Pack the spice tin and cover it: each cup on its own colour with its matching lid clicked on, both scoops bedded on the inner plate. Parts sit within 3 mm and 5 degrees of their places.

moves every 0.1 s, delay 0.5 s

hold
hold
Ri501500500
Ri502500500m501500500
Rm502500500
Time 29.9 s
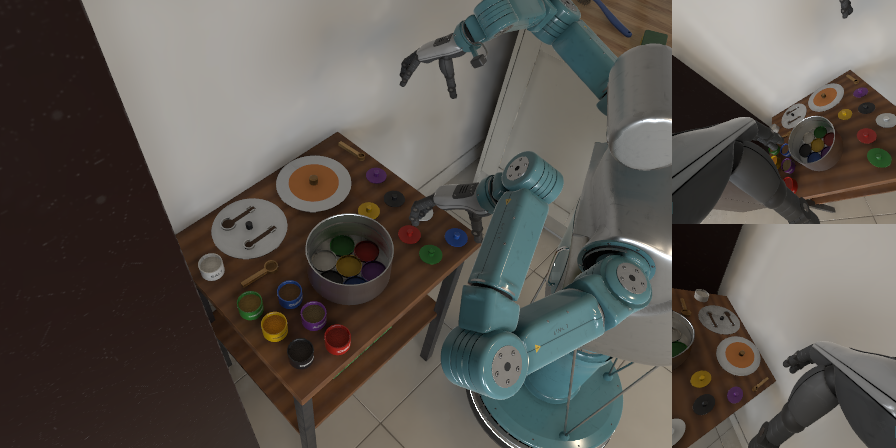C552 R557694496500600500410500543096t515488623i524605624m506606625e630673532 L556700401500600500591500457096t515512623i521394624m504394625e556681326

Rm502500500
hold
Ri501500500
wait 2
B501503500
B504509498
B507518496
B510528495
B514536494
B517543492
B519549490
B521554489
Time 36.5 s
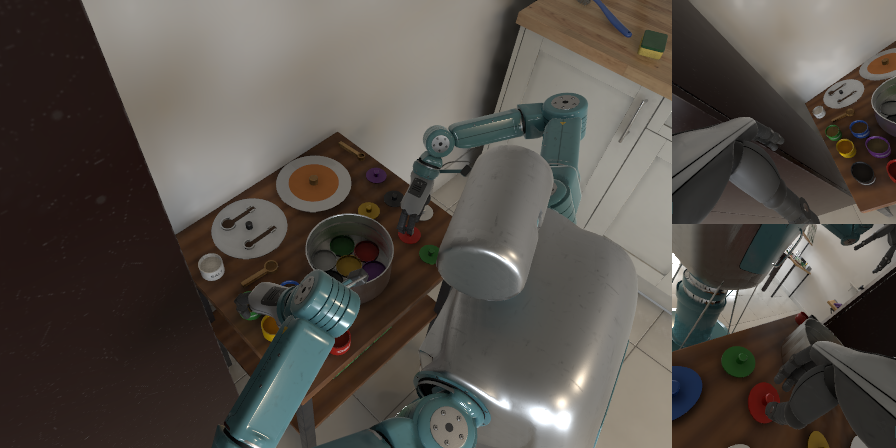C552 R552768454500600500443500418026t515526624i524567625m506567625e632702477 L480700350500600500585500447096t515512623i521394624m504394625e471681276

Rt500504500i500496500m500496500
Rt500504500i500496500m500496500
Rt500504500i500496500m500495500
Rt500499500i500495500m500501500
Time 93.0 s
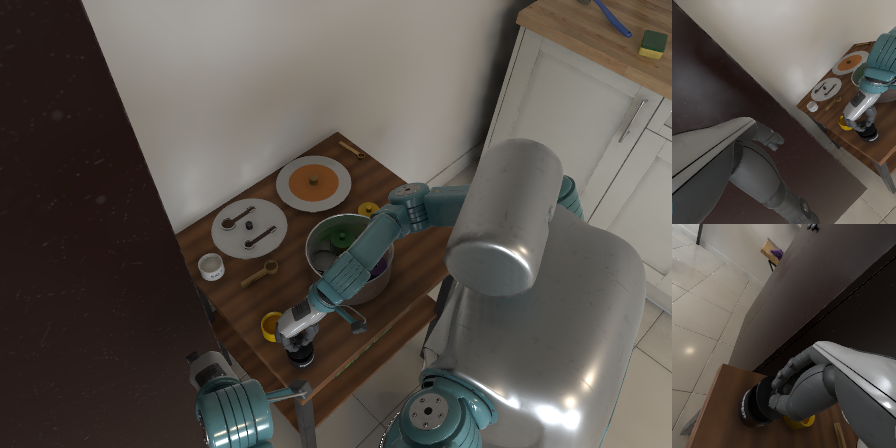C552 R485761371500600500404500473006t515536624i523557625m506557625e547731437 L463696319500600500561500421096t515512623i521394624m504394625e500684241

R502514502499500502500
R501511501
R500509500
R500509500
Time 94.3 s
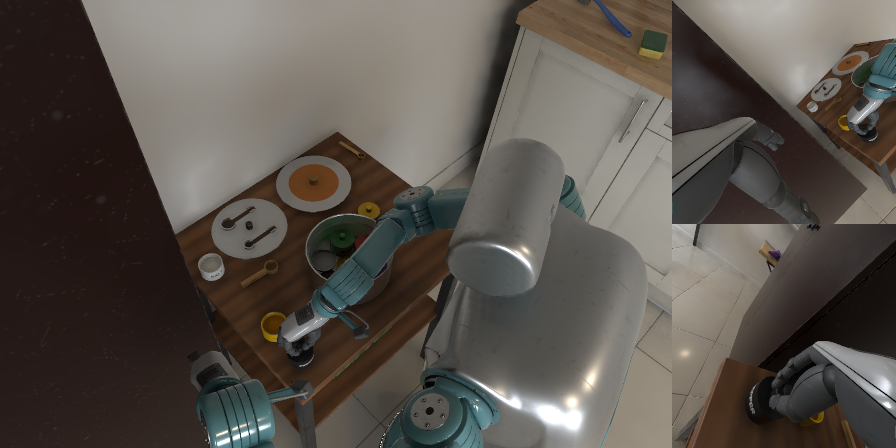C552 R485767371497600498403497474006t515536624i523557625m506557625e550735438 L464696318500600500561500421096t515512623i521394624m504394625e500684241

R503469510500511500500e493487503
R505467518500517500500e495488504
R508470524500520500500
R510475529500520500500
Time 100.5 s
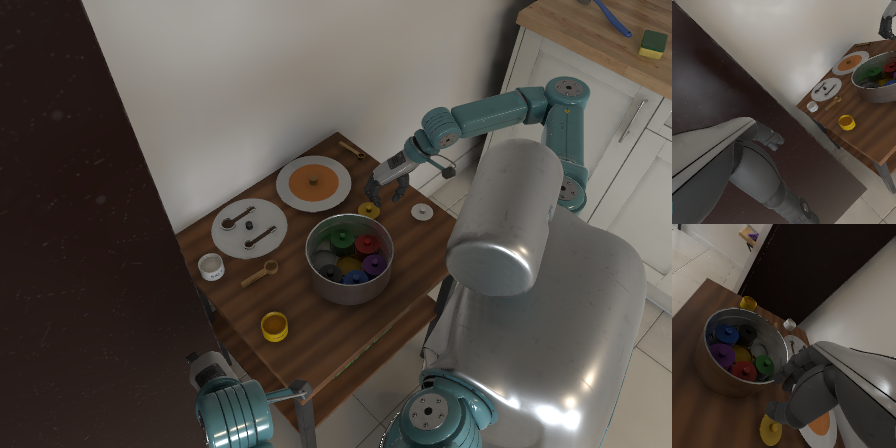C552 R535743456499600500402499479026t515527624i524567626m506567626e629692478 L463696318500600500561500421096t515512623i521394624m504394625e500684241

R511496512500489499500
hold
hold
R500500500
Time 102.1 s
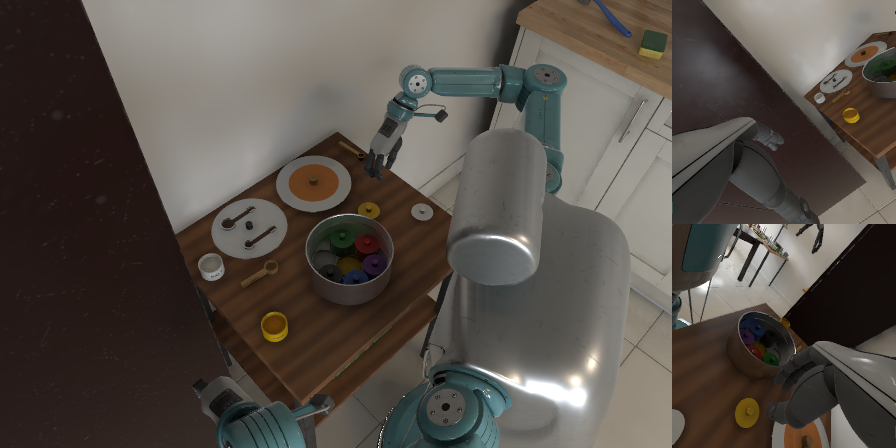C552 R531738474500600500432500427026t515527624i524568626m506567626e618692489 L469696309500600500573500432096t515512623i521394624m504394625e516684238

hold
hold
R500501500
R500509500500497500500
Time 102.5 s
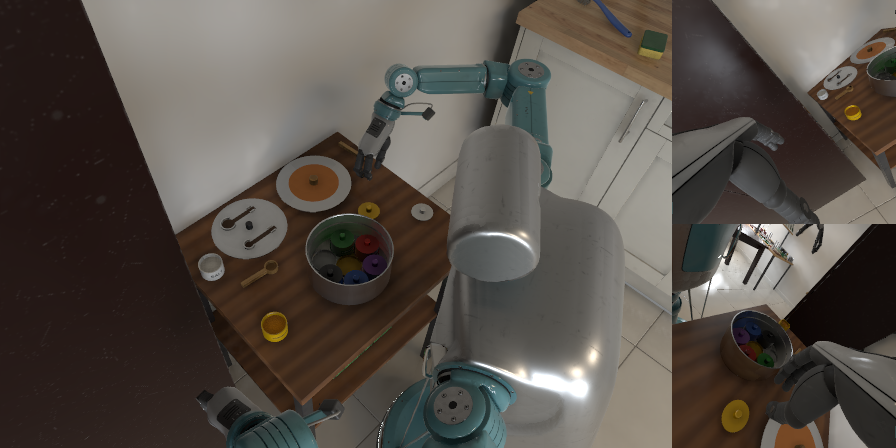C552 R526738474500600500434500425026t515527624i524567626m506567626e610692494 L471696306500600500575500434096t515512623i521394624m504394625e523684238

R500520500500494500500
R499532500500491500500
R499540500500489500500
R499544500500488500500
R499543500500489500500
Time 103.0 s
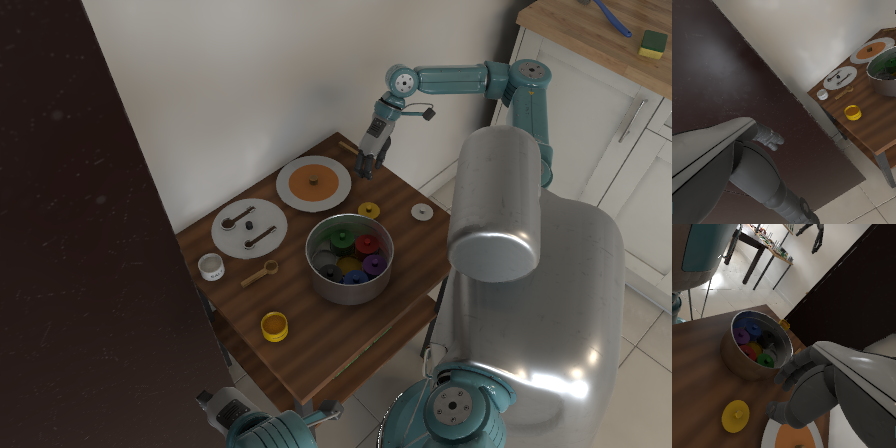C552 R526738474500600500434500425026t515527624i524567626m506567626e611692494 L471696306500600500575500434096t515512623i521394624m504394625e522684238

R500536499500490500500
R500527500501492500500
R500515500
hold
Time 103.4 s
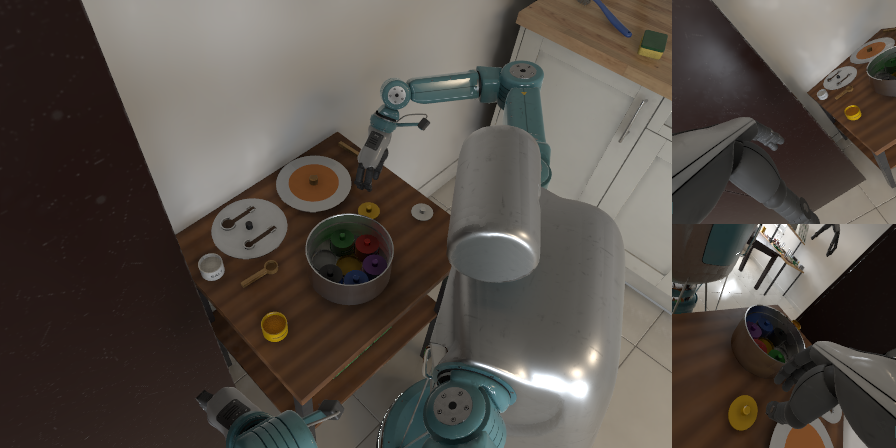C552 R526753473500600500446500416026t515527624i524567626m506567626e605695495 L471696306500600500575500434096t515512623i521394624m504394625e522684238

hold
hold
hold
R500508500t500504501i500494500m500494500
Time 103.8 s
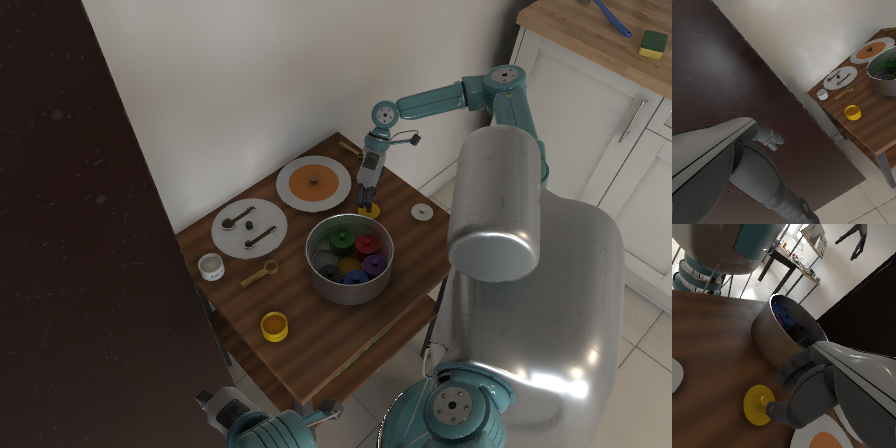C552 R526767473500600500458500409026t515527624i524567626m506567626e600697495 L471696306500600500575500434096t515512623i521394624m504394625e522684238

R501516500499500500500
R501517500t500505500i500493500m500494500
R500513501t500506500i500493500m500494500
R500508500t500506500i500493500m500494500
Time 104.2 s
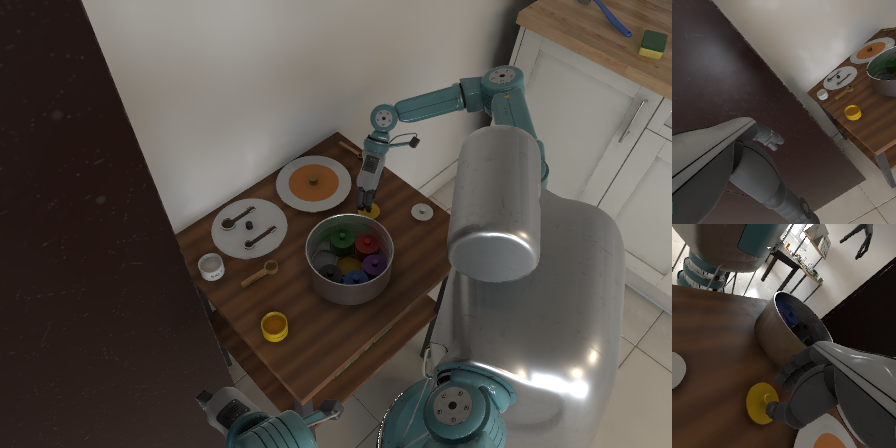C552 R526767473500600500458500409026t515527624i524567626m506567626e600697495 L471696306500600500575500434096t515512623i521394624m504394625e522684238

Rt500505500i500493500m500494500
R500501500t500503499i500497499m500499499
Rt501509497i499496498m500497498
Rt501515495i498494497m500494497
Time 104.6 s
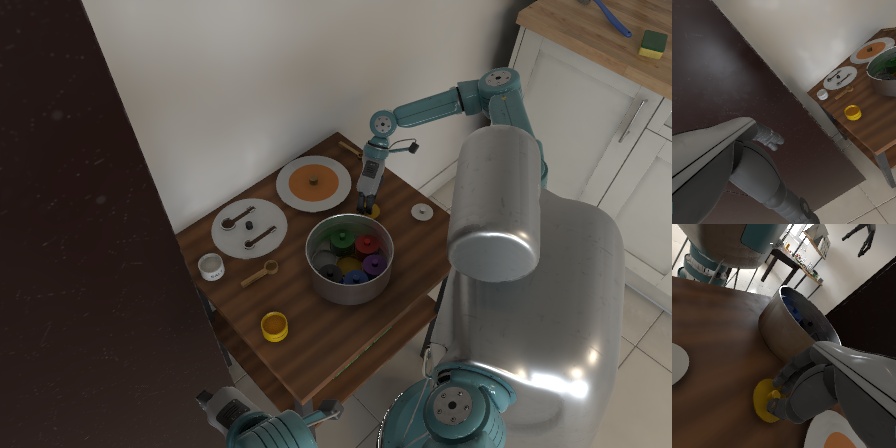C552 R526774473500600499458500409012t515532625i524559626m506560626e599699495 L471696306500600500575500434096t515512623i521394624m504394625e522684238

R500499500t502517494i498492497m500492497
R500490500m500493496
R499478499t502517494i498491497m499492496
R496465494
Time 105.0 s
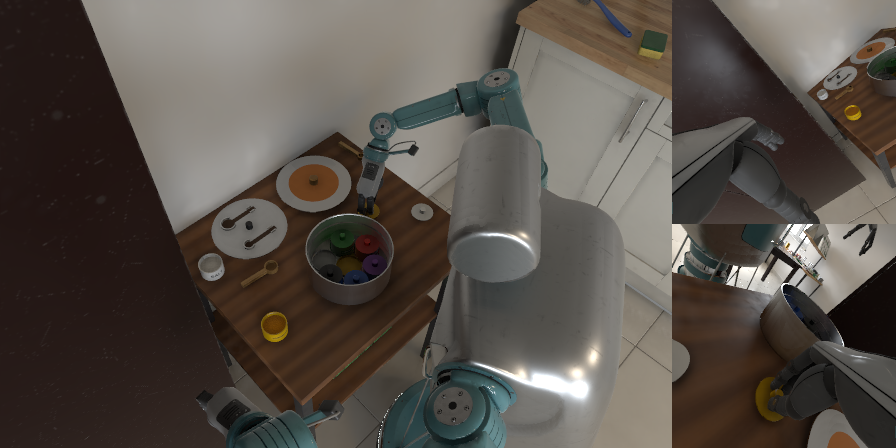C552 R526774473500600500458500409008t515533625i524556626m506557626e599699495 L471696306500600500575500434096t515512623i521394624m504394625e522684238

R492457489
R486456480e494490501
R481460471e486488502
R477469463e475492501
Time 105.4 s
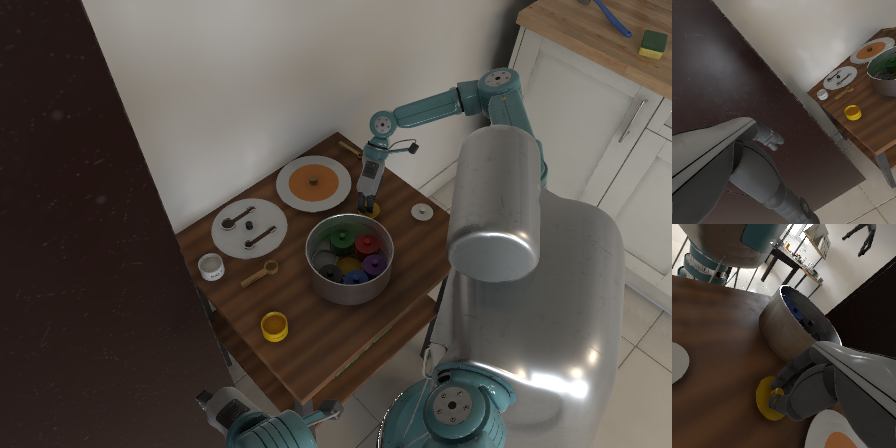C552 R526772473500600500458500409006t515536624i524556626m507557625e599699495 L471696306500600500575500434096t515512623i521394624m504394625e522684238

R473477459e468496500
R471485456e463497499
R470491455e460497497
R470496454e456497493
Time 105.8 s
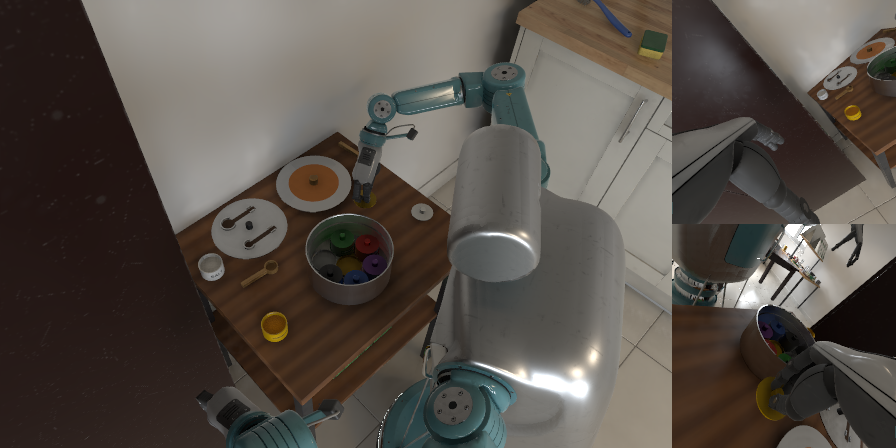C552 R521752465500600500458500409005t515536624i524556626m506557625e597694496 L471696306500600500575500434096t515512623i521394624m504394625e522684238

R470498454e455497490
R471499454e455497487
R470500454e456497484
R470500454t501516494i498490496
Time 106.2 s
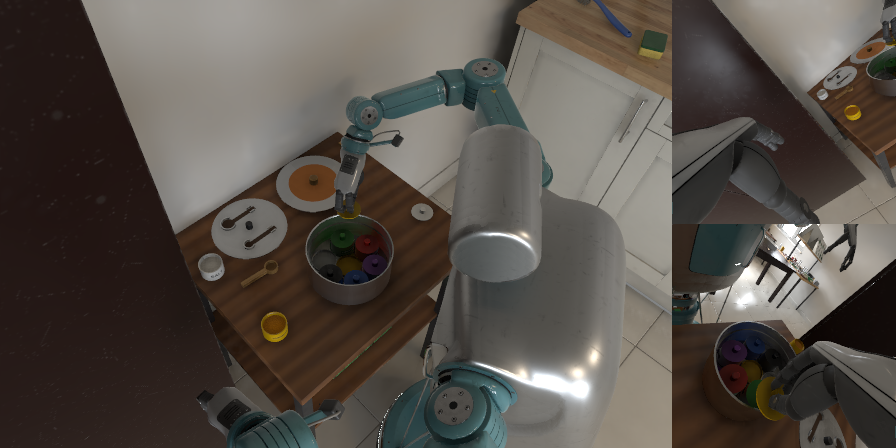C552 R509745447501600500458500409005t515536624i524556626m506557625e582693495 L471696306500600500575500434096t515512623i521394624m504394625e522684238

R470500454
R470501454
R470503454e460498470
R470507455e461499466
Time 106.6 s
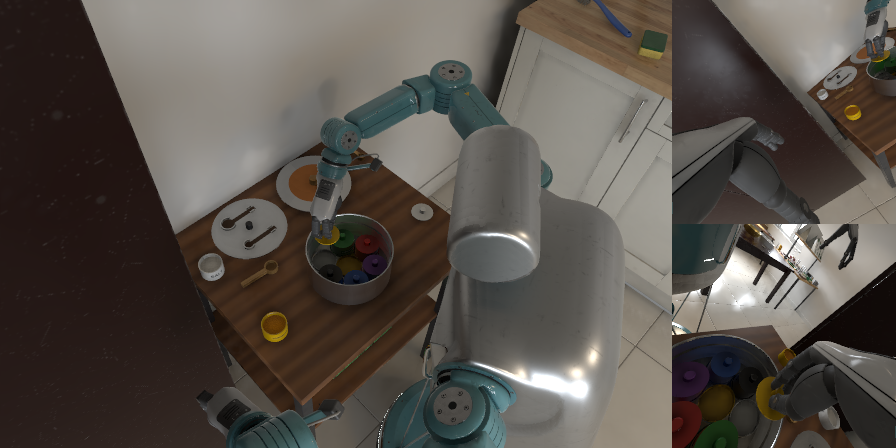C552 R498744430501600500458500409005t515536624i524556626m506557625e567691492 L471696306500600500575500434096t515512623i521394624m504394625e522684238

R471512456
R474521459
R477528465
R484531477
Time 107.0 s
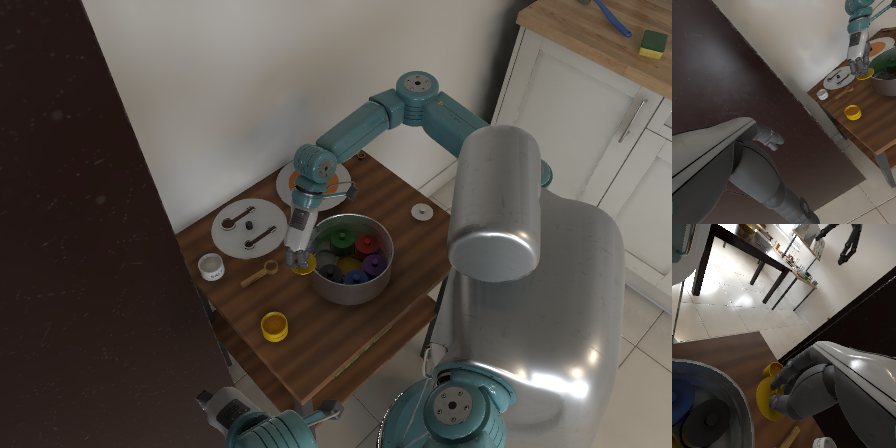C552 R483745408501600500458500409005t515536624i524555626m506557625e543691478 L471696306500600500575500434096t515512623i521394624m504394625e522684238

R492529489
R497518497e497507495
hold
hold
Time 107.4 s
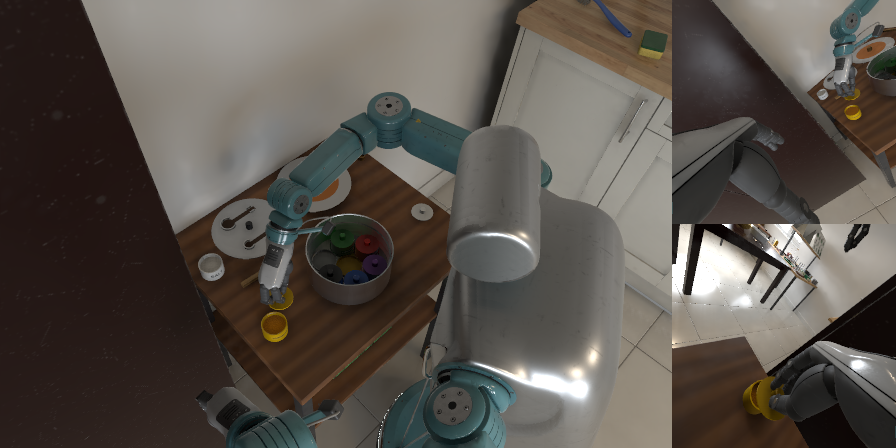C552 R472753390501600500458500409005t515536624i524555626m506557625e530695463 L471696306500600500575500434096t515512623i521394624m504394625e522684238

hold
hold
hold
R500508501499500500500
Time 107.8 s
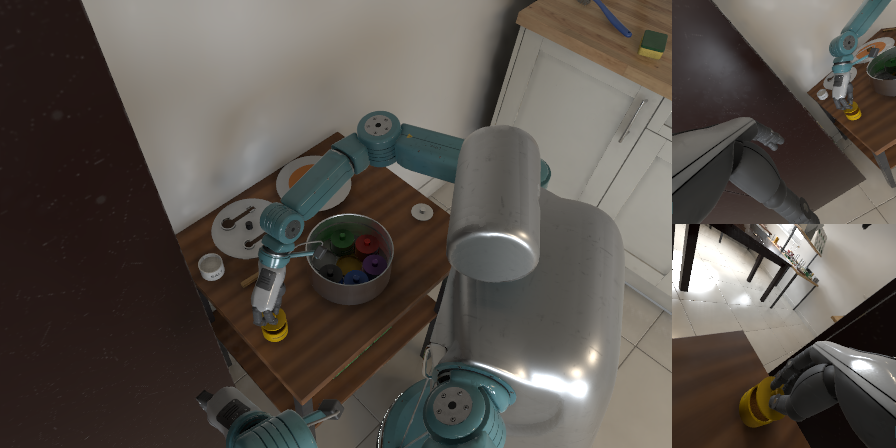C552 R469761387500600500458500409005t515536624i524555626m506557625e527699459 L471696306500600500575500434096t515512623i521394624m504394625e522684238

R501515501
R501515501499500500500
R500510500
R500508500
R500509500
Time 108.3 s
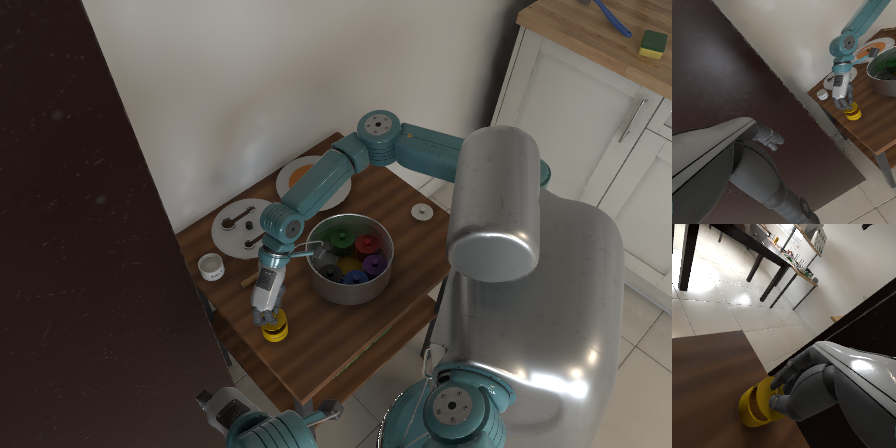C552 R469761387500600499458499409005t515536624i525555626m506557625e528699459 L471696306500600500575500434096t515512623i521394624m504394625e522684238

R500511500
R500513501
hold
R501513501
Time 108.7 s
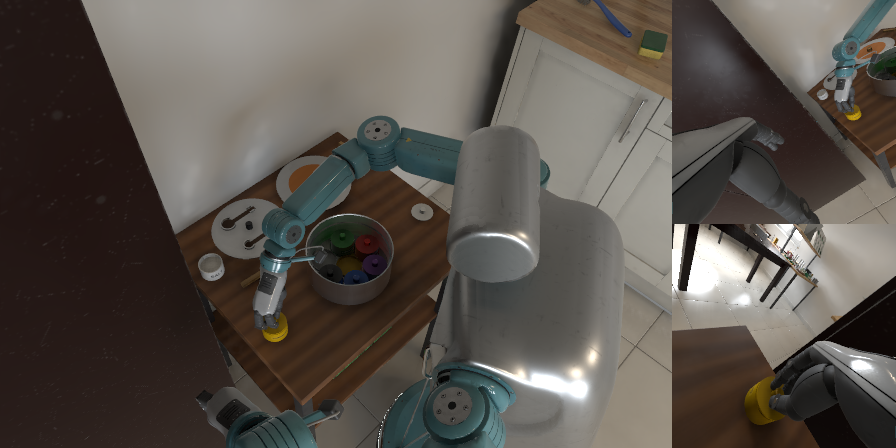C552 R469767387500600498458498409005t515536624i524555626m506557625e528703459 L471696306500600500575500434096t515512623i521394624m504394625e522684238

hold
hold
R501506501
R501499501
R501490501
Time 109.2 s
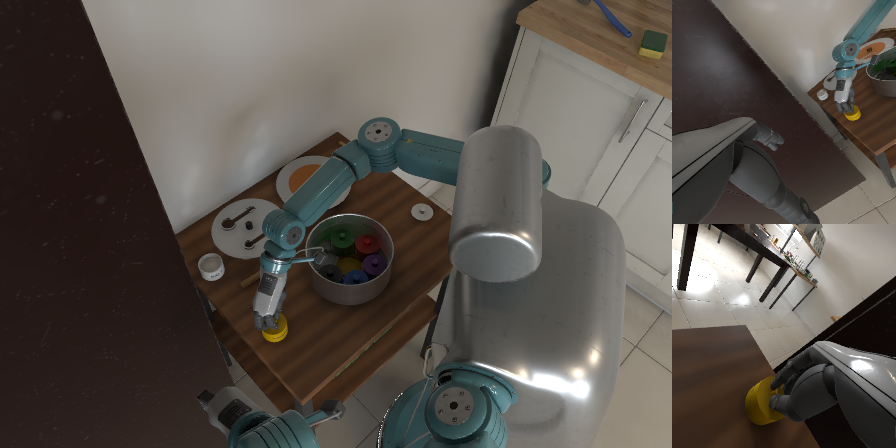C552 R469767387500600498457498410005t515535624i524555625m506556625e528704459 L471696306500600500575500434096t515512623i521394624m504394625e522684238

R501478502e501485504
R505466504500498501500e503479508
R509459509500497501500e507477514
R517460517500497500500e513478521
R524465524500497499500e520481527
R530473529500496499500e526485530
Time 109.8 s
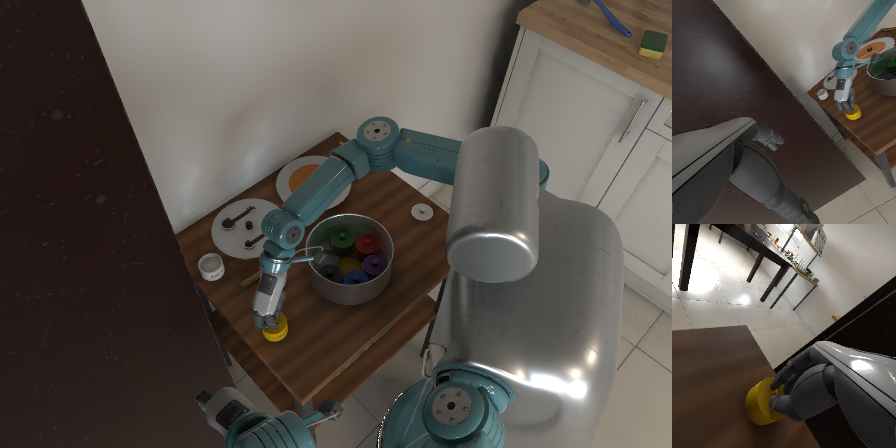C552 R470764387500600498458499409005t515535624i524555625m505557625e528701460 L471696306500600500575500434096t515512623i521394624m504394625e522684238

R533481533500496500500
R535489536501496500500
R536494537501496499500
R536497537500496499500
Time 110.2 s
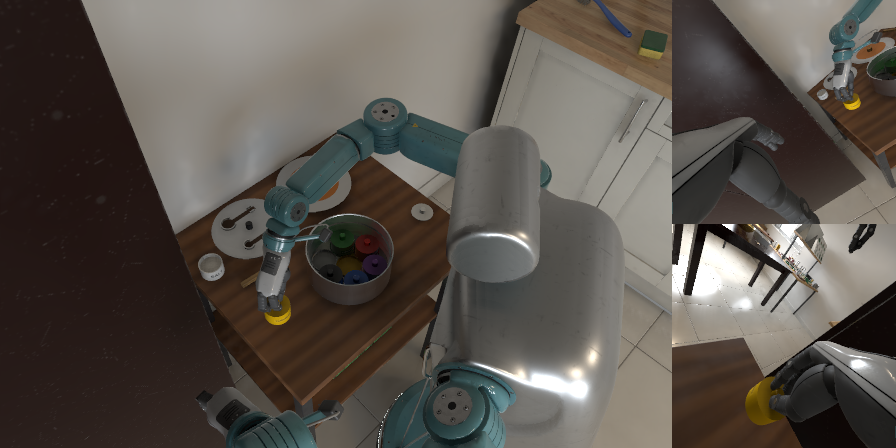C552 R475748393499600499461498408005t515535624i524555625m505557625e534692468 L471696306500600500575500434096t515512623i521394624m504394625e522684238

R537499536500496499500
R536500536501496499500e542500522
R535503535501497499500e542500518
R529506529500497499500
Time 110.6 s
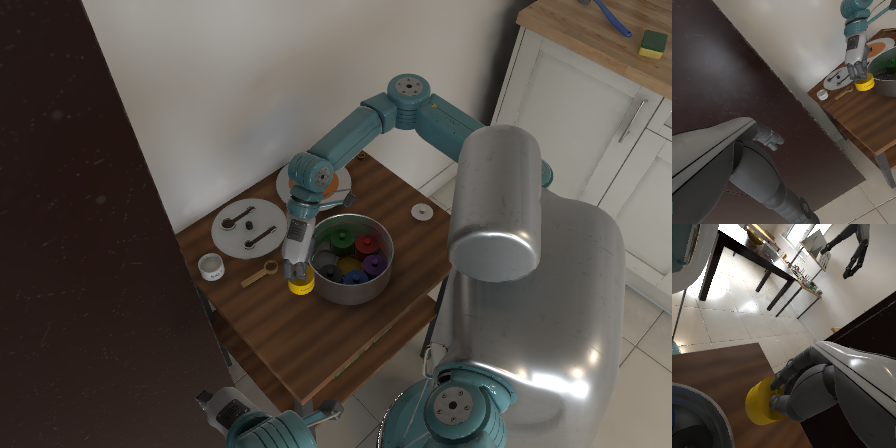C552 R487741405499600499465499406005t515535624i524555625m505557625e544689479 L471696306500600500575500434096t515512623i521394624m504394625e523684238

R521508521
R511506511
R503503503501499500500
R500501500
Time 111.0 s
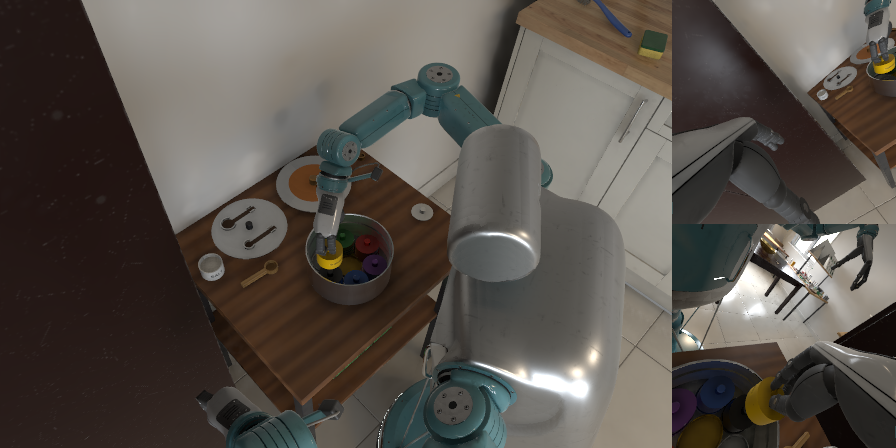C552 R504740422499600500471500404005t515535624i524555625m505557625e567691492 L471696306500600500575500434096t515512623i521394624m504394625e522684238

R500500500
hold
hold
R500515500499500499500
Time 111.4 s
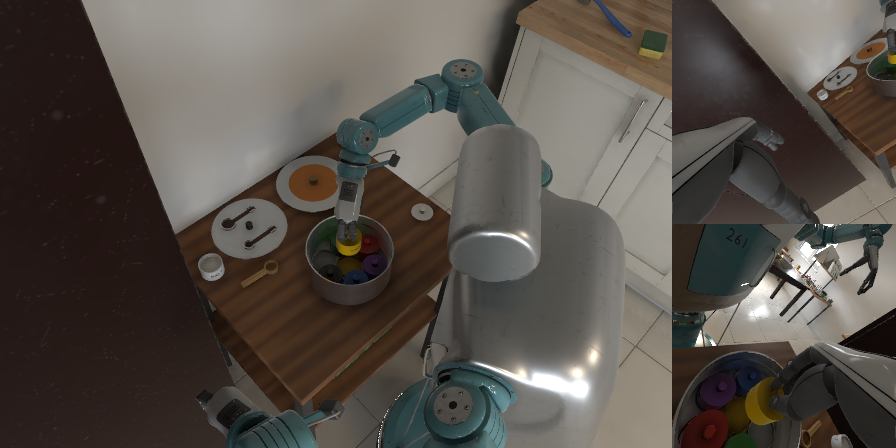C552 R512743430500600499473499404005t515535624i524555625m505557625e574692494 L471696306500600500575500434096t515512623i521394624m504394625e522684238

R500531500498500498500
R500539500
R500538500e497512499
R500531499
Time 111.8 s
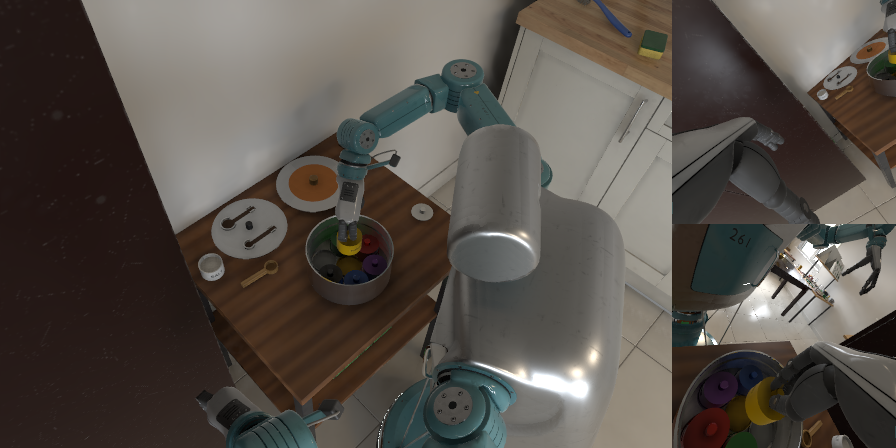C552 R512743430500600500474500403005t515535624i524555625m505557625e574692494 L471696306500600500575500434096t515512623i521394624m504394625e522684238

R500523500
R500516500
R501512500
R500506500
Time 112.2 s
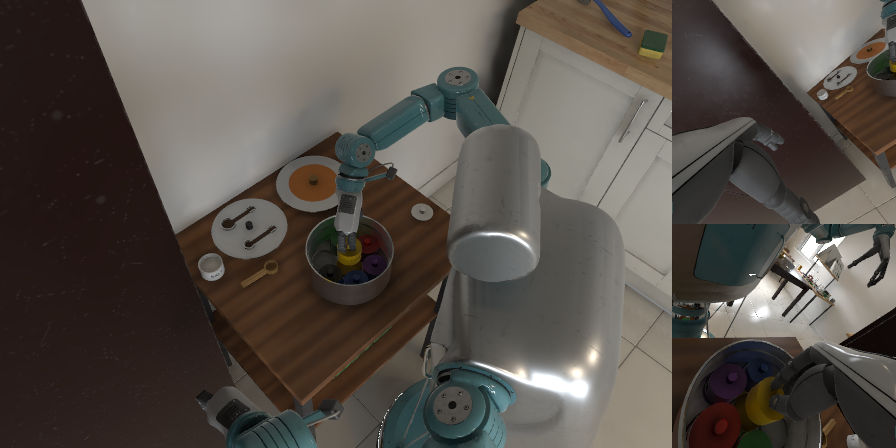C552 R512758430502600498474499403005t515535624i524555625m505557625e573698493 L471696306500600500575500434096t515512623i521394624m504394625e522684238

R500502500
hold
hold
R500500500t501508498i499496499m500496499
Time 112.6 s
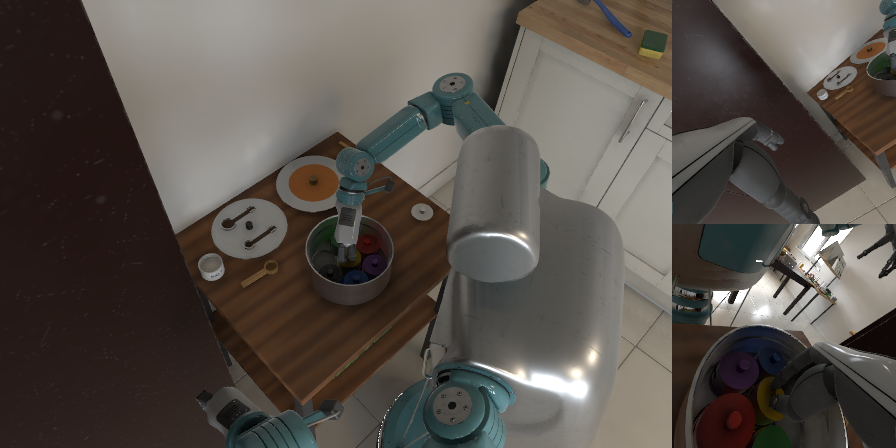C552 R512766430501600498474499403005t515535624i524555625m505557625e572701493 L471696306500600500575500434096t515512623i521394624m504394625e522684238

R500499500t501500500i500499500m500499500
Rt500499500i500501500m500501500
Rt500499500i500502500m500502500
R500499500t500499499i500502499m500502499
R500497500t500498500i500503500m500503500
R500492500t500492500i499511500m500509500
R500485501t500493500i499510500
R504474504500498500500t500496500m501505500
R510466509500496500500i500502500
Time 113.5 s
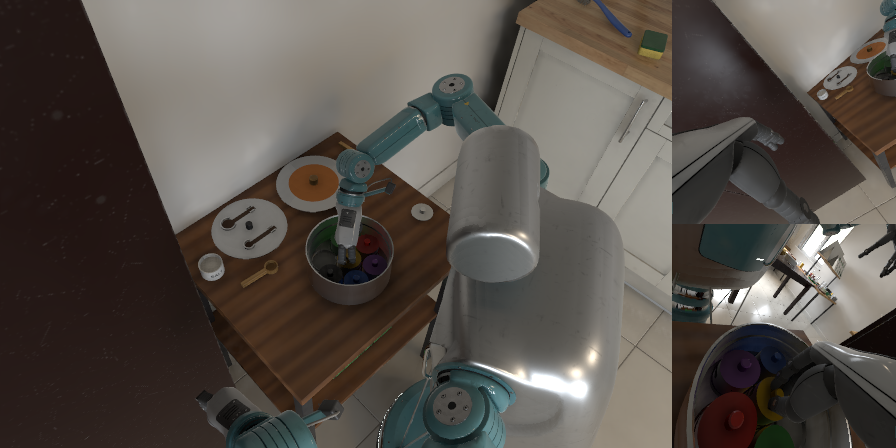C552 R512766430501600498474499403009t515533624i525557626m506558626e572701493 L471696306500600500575500434096t515512623i521394624m504394625e522684238

R523469519500491500500
R534478529500486500500e534489506
R541491535500484500500
R543501537500484500500
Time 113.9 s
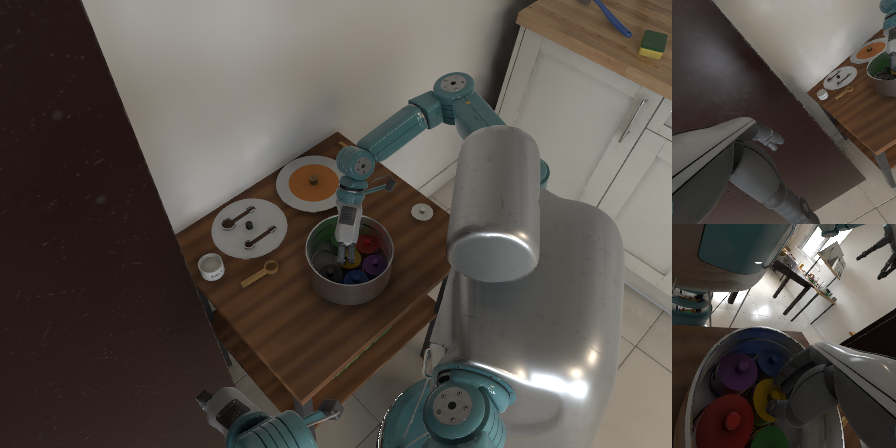C552 R512761430501600498474499403025t515526624i524567625m506567625e574699493 L471696306500600500575500434096t515512623i521394624m504394625e522684238

R543508538501484499500
R543512538501483499500
R543515537501483500500
R542517537500484500500
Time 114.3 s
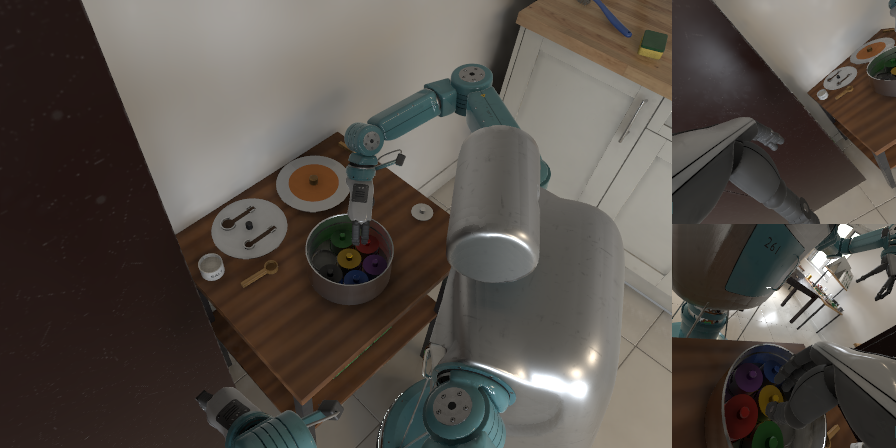C552 R523749439500600499489499401026t515526624i524568626m506567625e587695496 L471696306500600500575500434096t515512623i521394624m504394625e522684238

R541521536500484499500
R538525534501484499500
R529527526501486500500
R520526517501489500500
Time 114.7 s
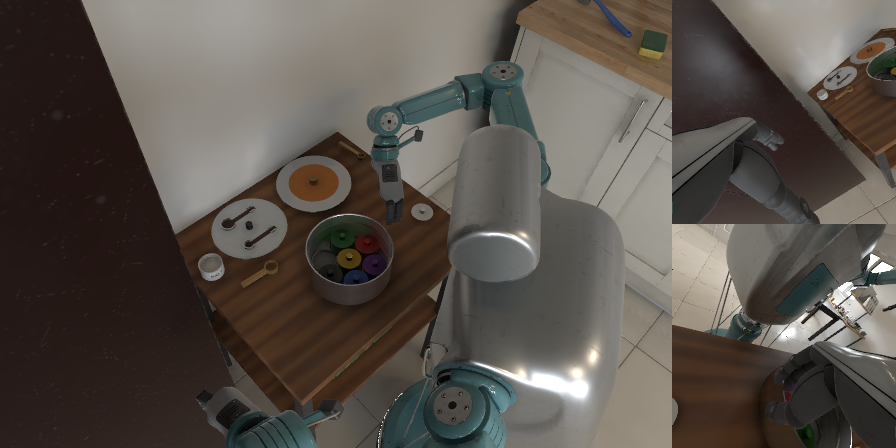C552 R541753455500600499513499401026t515526624i524568626m507567625e604695495 L471696306500600500575500434096t515512623i521394624m504394625e522684238

R510517508
hold
hold
R500500500
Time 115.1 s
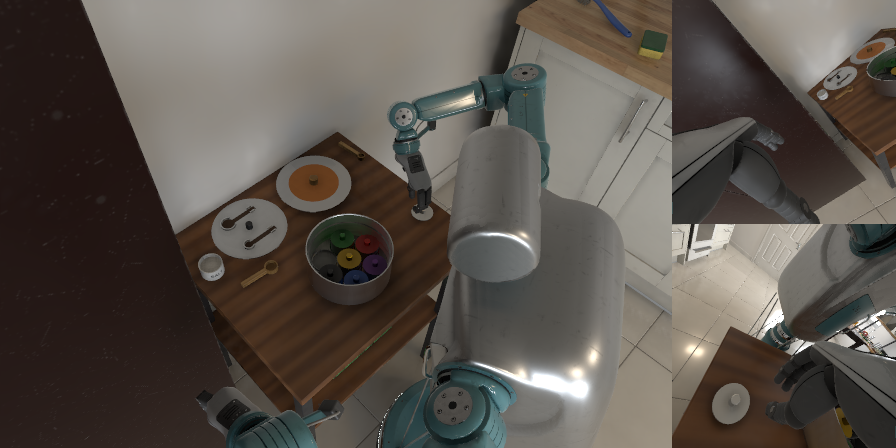C552 R558762469500600499535499406026t515526624i524568626m507567625e613695493 L471696306500600500575500434096t515512623i521394624m504394625e522684238

hold
R500504500500499500500t500505500i500494500m500495500
R500512500
R500517500t500505500i500494500m500495500
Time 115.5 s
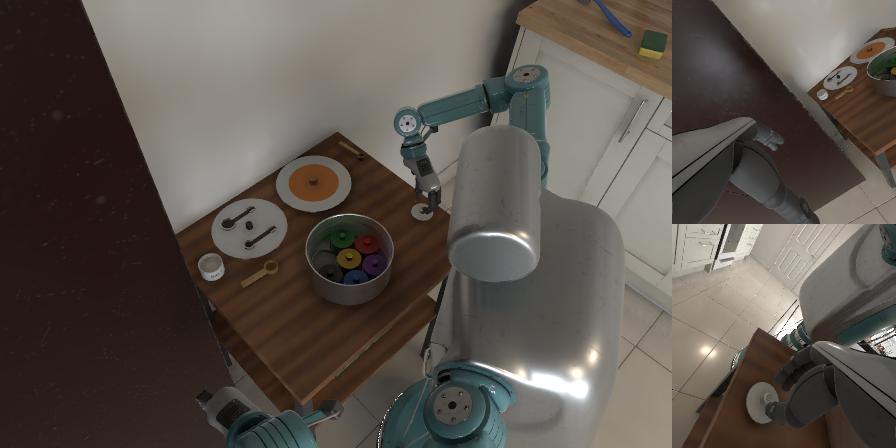C552 R562767472500600500542500409026t515526624i524568626m507567625e613695493 L471696306500600500575500434096t515512623i521394624m504394625e522684238

R500516500t500504500i500494500m500495500
R500511500t500504500i500494500m500495500
Rt500504500i500494500m500494500
Rt500499500i500498500m500494500
Rm500497500
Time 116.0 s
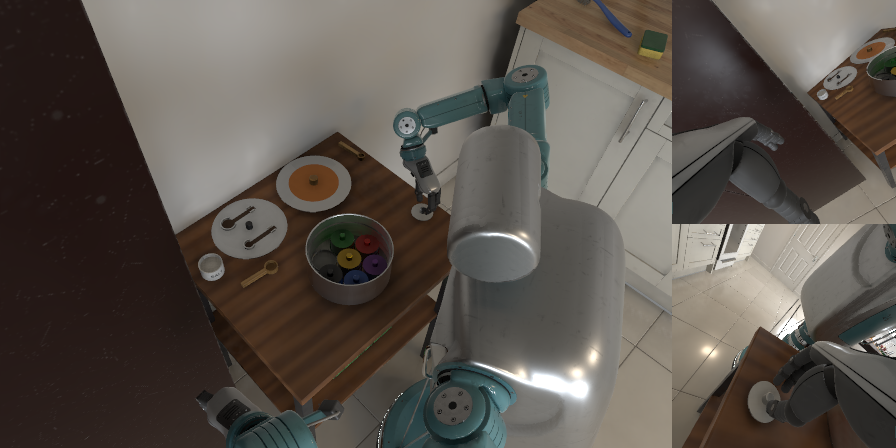C552 R561770472500600500542500409019t515530624i524563626m507563625e612695493 L471696306500600500575500434096t515512623i521394624m504394625e522684238

Rt500507498i499496498m500498498
R500501500t501515496i498493498m499497497
Rt501516495i498493497m499495497
Rt502515495
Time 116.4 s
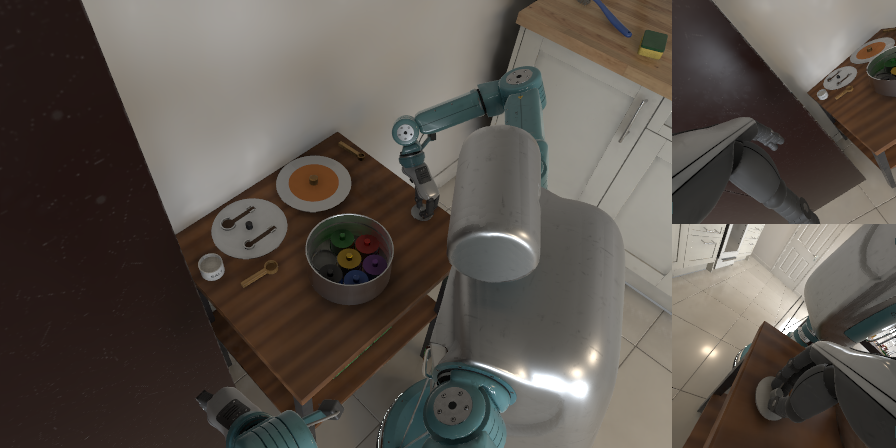C552 R562774472500600500542500409009t515533625i525557626m507557626e611697494 L471696306500600500575500434096t515512623i521394624m504394625e522684238

R500495500500501500500t502516495i498492497m500494497
R500485500500502500500
R495473498500506500500t502515495i498491497
R487462495500512500500m500493497
R476460492500517500500
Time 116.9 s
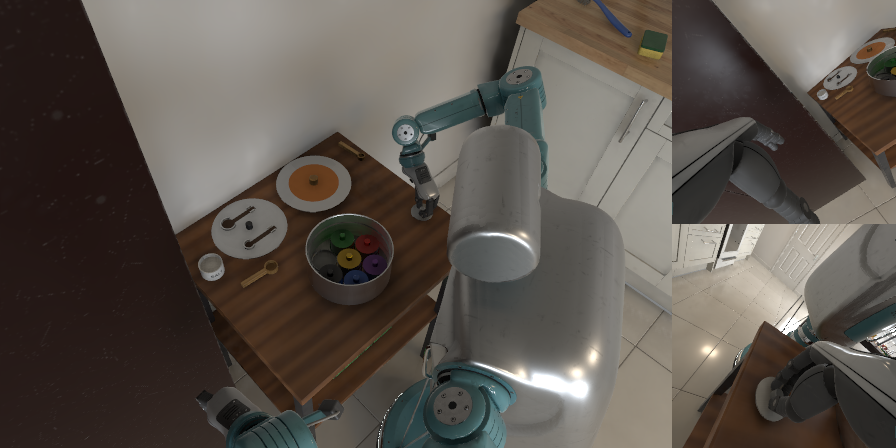C552 R561774472500600500542500409006t515534624i524556626m506556625e611697494 L471696306500600500575500434096t515512623i521394624m504394625e522684238

R466464489500519500500
R458472486500519500500
R453479484500519500500
R450486483499519500500e468499506
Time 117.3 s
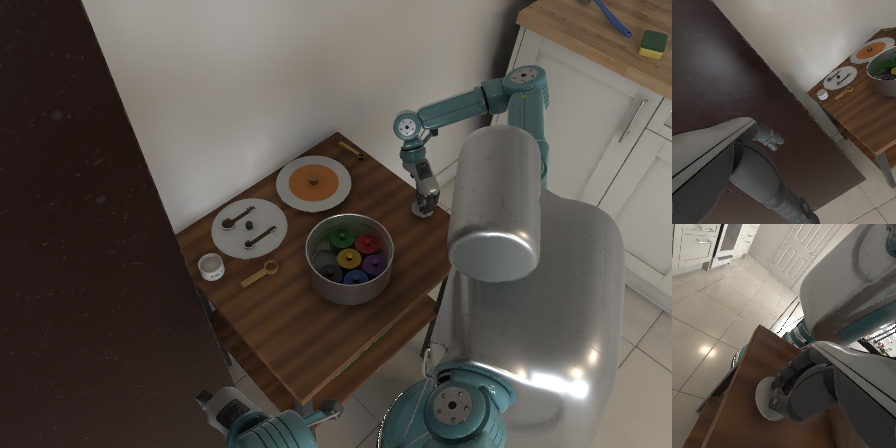C552 R560766472500600500536500407006t515535624i524556626m506556625e614695493 L471696306500600500575500434096t515512623i521394624m504394625e522684238

R449491482499519500500e465498504
R449494483500519500500e466498503
R449497482500519501500
R448499483500519501500
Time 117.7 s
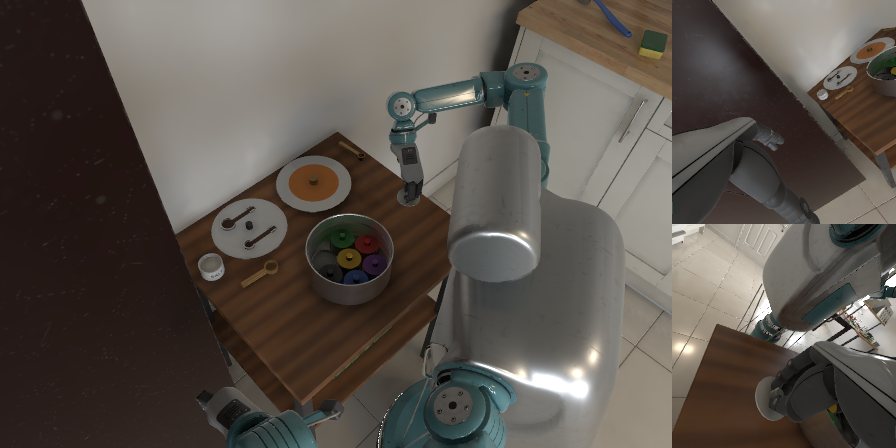C552 R547753468500600501513501401006t515535624i524556626m507556625e609694494 L471696306500600500575500434096t515512623i521394624m504394625e522684238

R448498482500519501500
R449498483500519501500
R448498483500519501500
R448498483500520501500
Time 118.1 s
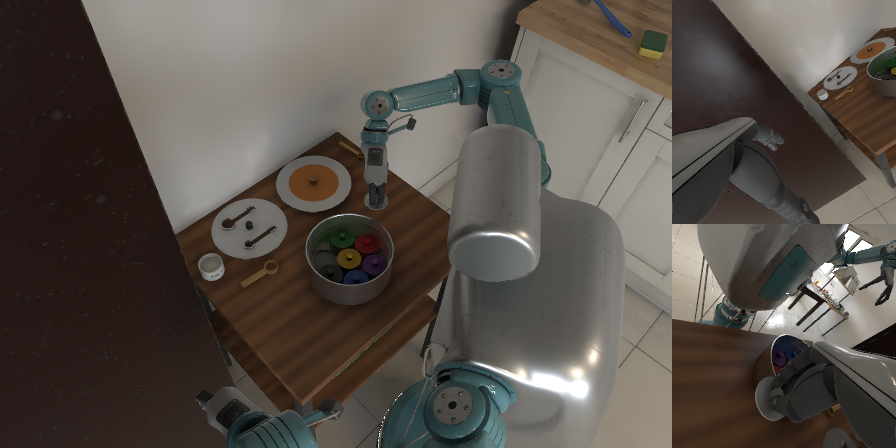C552 R523748459501600500482500402006t515535624i524556626m507556625e591694496 L471696306500600500575500434096t515512623i521394624m504394625e522685238

R448498483501520501500e461493487
R448499483501519501500e460492484
R449499482500519501500e461493482
R449499483500519500500e461494479
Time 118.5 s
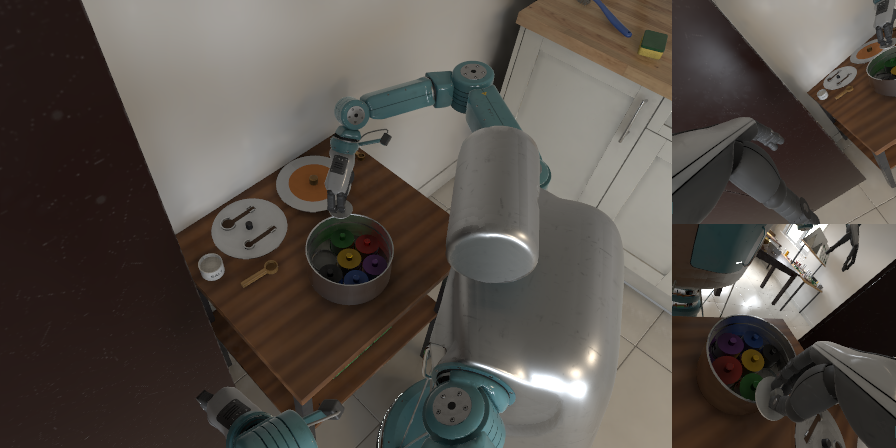C552 R501747452501600499456500410006t515535624i524556626m507556625e575694494 L471696306500600500575500434096t515512623i521394624m504394625e522685238

R448499484501519501500e460493475
R448499483501519501500
R448501483501519501500
R448505483501519501500
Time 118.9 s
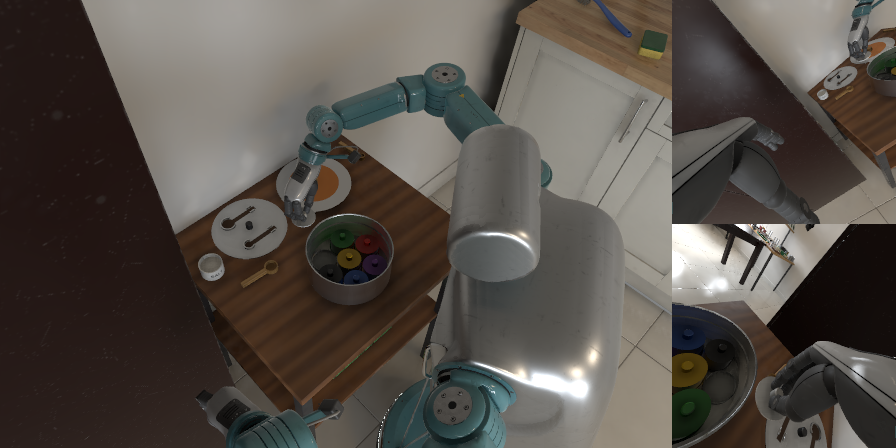C552 R482746445501600500435500424006t515535624i524556626m507556625e562692490 L471696306500600500575500434096t515512623i521394624m504394625e522684238

R449509484501520501500
R451515485501520501500
R455524486501519501500
R466531489501517501500
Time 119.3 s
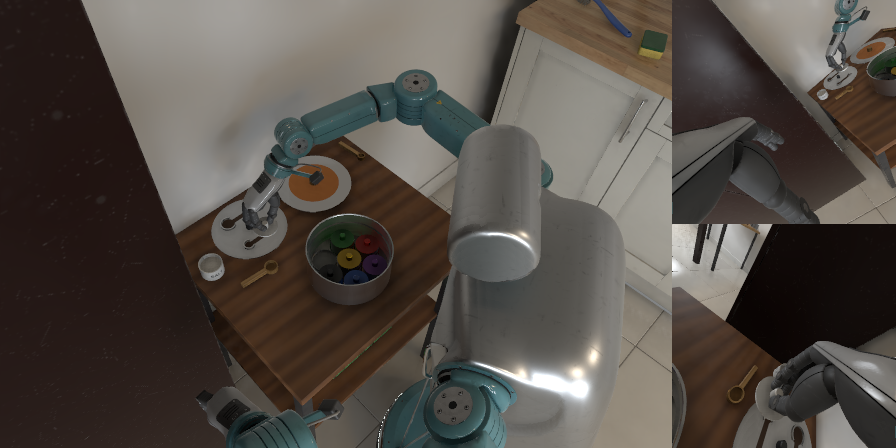C552 R457745437501600499415500448006t515535624i524556626m507556625e541689475 L471696306500600500575500434096t515512623i521394624m504394625e523684238

R480532495501514501500e484516467
R491525499501509501500e493510482
R497513501
R499504501501501500500
